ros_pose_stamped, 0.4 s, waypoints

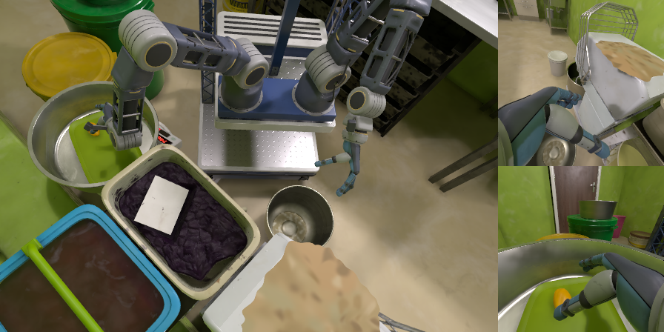R 310 -618 583, -11 -73 -67, -99 10 6, 79, tips 13 -6 105, 20 85 105, 5 85 105, -8 33 56. L 590 83 776, 38 -71 -58, -70 -64 32, 81, tips 13 10 103, 18 -89 104, 3 -89 105, -11 -90 102. Camera 898 -234 1520, -41 12 -90, 3 99 12
right_pose: {position: {x: 0.3105, y: -0.6184, z: 0.5828}, orientation: {x: 0.624, y: -0.668, z: 0.251, w: 0.318}}
right_gripper: {position: 0.0787}
right_thumb: {thumb_x: 0.0126, thumb_y: -0.0063, thumb_z: 0.1045}
right_index: {index_x: 0.0198, index_y: 0.0851, index_z: 0.1055}
right_middle: {middle_x: 0.0052, middle_y: 0.0849, middle_z: 0.1053}
right_ring: {ring_x: -0.0085, ring_y: 0.0334, ring_z: 0.0558}
left_pose: {position: {x: 0.5898, y: 0.0831, z: 0.7758}, orientation: {x: 0.840, y: -0.294, z: 0.337, w: 0.307}}
left_gripper: {position: 0.0806}
left_thumb: {thumb_x: 0.0126, thumb_y: 0.0103, thumb_z: 0.1033}
left_index: {index_x: 0.0177, index_y: -0.0890, index_z: 0.1043}
left_middle: {middle_x: 0.0034, middle_y: -0.0895, middle_z: 0.1053}
left_ring: {ring_x: -0.0106, ring_y: -0.0901, ring_z: 0.1021}

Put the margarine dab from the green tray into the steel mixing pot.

right_pose: {position: {x: 0.3073, y: -0.6336, z: 0.5555}, orientation: {x: 0.621, y: -0.668, z: 0.250, w: 0.325}}
right_gripper: {position: 0.0783}
right_thumb: {thumb_x: 0.0127, thumb_y: -0.0060, thumb_z: 0.1046}
right_index: {index_x: 0.0198, index_y: 0.0851, index_z: 0.1057}
right_middle: {middle_x: 0.0052, middle_y: 0.0847, middle_z: 0.1053}
right_ring: {ring_x: -0.0085, ring_y: 0.0334, ring_z: 0.0559}
left_pose: {position: {x: 0.5896, y: 0.0831, z: 0.7760}, orientation: {x: 0.840, y: -0.294, z: 0.337, w: 0.307}}
